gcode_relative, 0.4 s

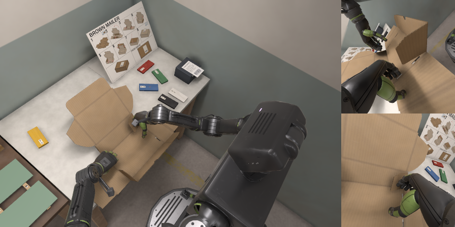R 480 -78 862, -7 22 -97, 92 -37 -15, 65, tips 15 7 125, 21 86 126, 4 87 125, -12 88 122, -27 90 109. L 478 142 819, 26 -4 -96, 1 100 -4, 46, tips 15 -17 124, 21 -77 125, 4 -78 125, -12 -78 122, -27 -80 110. Base. Camera 123 365 1883, 24 -50 -83, -80 -59 13

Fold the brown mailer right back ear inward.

T1 G91 G1 X5.0 Y6.7 Z-9.9 A-1.5 B-0.6 C-0.8 S65.5
T1 M100 (index) -0.3 1.1 -1.0
T2 G91 G1 X-0.1 Y0.4 Z0.0
